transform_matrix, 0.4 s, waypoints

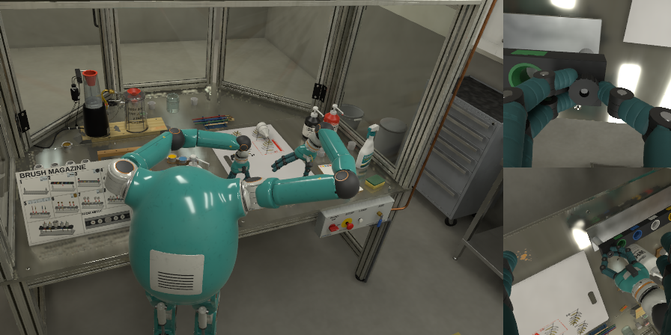R 244 -380 343, 4 41 -91, -20 90 39, 126, tips 0 -75 146, 12 74 147, -12 74 147. L 396 -177 123, -1 0 -100, 48 -88 -1, 15, tips 0 16 144, 12 -16 145, -12 -16 146. Base. Camera -1133 -165 1334, 81 -3 -58, 4 -99 11
right matrix: -0.979 -0.200 0.043 0.244 -0.165 0.898 0.408 -0.380 -0.120 0.392 -0.912 0.343; gripper: 0.126; thumb: 0.000 -0.075 0.146; index: 0.012 0.074 0.147; middle: -0.012 0.074 0.147
left matrix: 0.876 0.483 -0.011 0.396 0.483 -0.876 0.003 -0.177 -0.008 -0.008 -1.000 0.123; gripper: 0.015; thumb: 0.000 0.016 0.144; index: 0.012 -0.016 0.145; middle: -0.012 -0.016 0.146
base: 0.000 0.000 0.000

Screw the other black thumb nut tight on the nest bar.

left matrix: 0.982 -0.191 -0.008 0.394 -0.191 -0.982 0.000 -0.177 -0.008 0.001 -1.000 0.122; gripper: 0.000; thumb: 0.000 -0.012 0.128; index: 0.012 0.006 0.135; middle: -0.012 0.006 0.136
